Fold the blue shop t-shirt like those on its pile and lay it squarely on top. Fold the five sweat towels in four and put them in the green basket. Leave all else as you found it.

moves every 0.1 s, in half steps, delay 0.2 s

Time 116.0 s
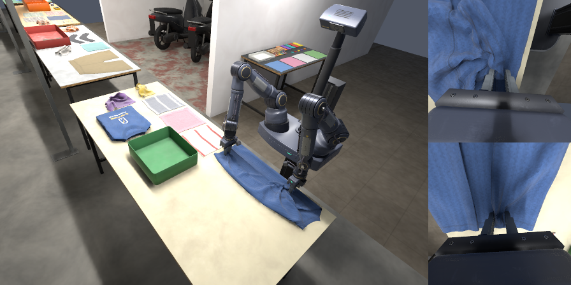C540 R539757533500600500423500436022e545623554 L629756461500600500577500564023e615620470

hold
R502498501500500500497 L502500501500500500497
R502498501500500500506 L502500501500500500496
R503500500500500500490
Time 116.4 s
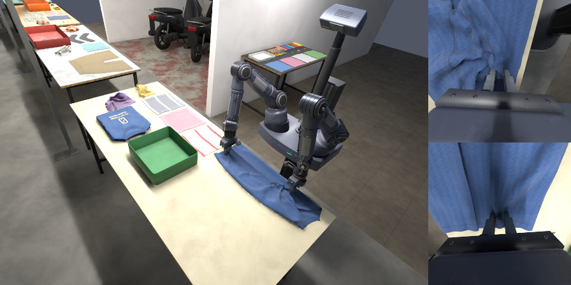C540 R539757533499600500423499436015e545623554 L629756461500600500577500564016e615620470

R503500500500500500497 L502500501500500500497
L502500501500500500496
hold
hold
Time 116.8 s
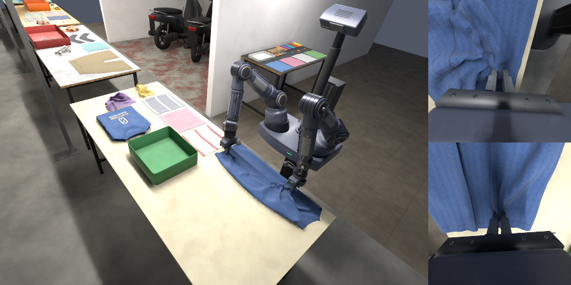C540 R539757533500600500423500436005e545623554 L629756461500600500577500564011e615620470

hold
hold
R502500501500500500497 L503500503500500500503
L503500503500500500497
hold
